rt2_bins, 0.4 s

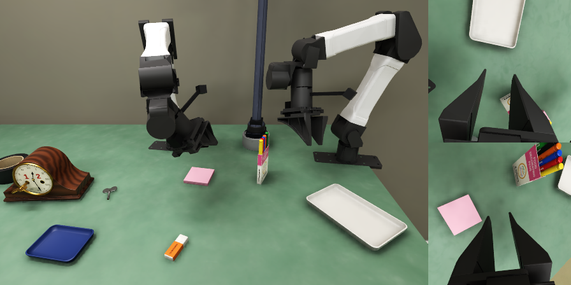R 266 -101 140, -27 47 -84, 26 88 40, 28. L 218 172 138, 42 7 -91, 65 -72 24, 40. Camera 871 71 464, -86 -23 -46, -23 97 -5

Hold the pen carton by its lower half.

0 116 147 136 138 142 126 159 113 117 123 140 125 71 119
